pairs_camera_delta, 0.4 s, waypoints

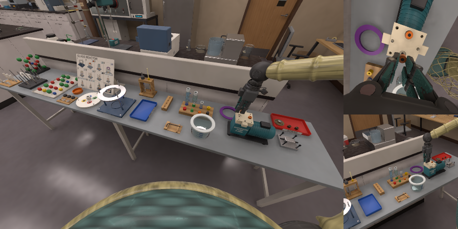R 402 -32 725, 0 69 72, -32 68 -66, 18. Base. Head 0 46. Camera 693, 0 -70 -72

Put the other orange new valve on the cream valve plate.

position x=+2 y=+6 z=+6 rotation rx=+0.1 ry=+0.4 rz=-0.3 grip=-6 | base forward=+0 left=+0 turn_left=+0.0
